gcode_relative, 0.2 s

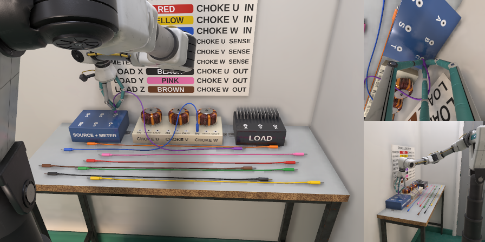R 673 -141 107, 22 -5 -97, 95 -21 23, 5, tips 0 -11 198, 7 5 198, -6 5 199. Base. Camera -383 -293 616, 86 -10 -50, -14 -99 -3

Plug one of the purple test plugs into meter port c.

G91 G1 X0.0 Y0.0 Z0.0 A0.0 B0.0 C0.0 S8.7
